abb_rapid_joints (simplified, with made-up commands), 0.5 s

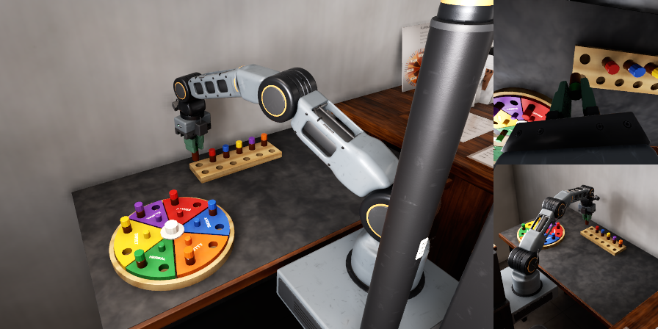R joints -17 53 53 0 70 0, 652 180 109, 7 3 -100, 29 -96 0, 19. Torso joints 480. Base. Camera -251 493 621, 74 -41 -53, -50 -87 -3
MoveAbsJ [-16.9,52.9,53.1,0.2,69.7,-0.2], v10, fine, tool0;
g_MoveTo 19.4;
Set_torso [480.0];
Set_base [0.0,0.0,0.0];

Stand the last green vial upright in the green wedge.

MoveAbsJ [-27.1,37.0,79.6,0.3,59.5,-1.8], v300, fine, tool0;
g_MoveTo 0.4;
Set_base [0.2,0.0,0.0];
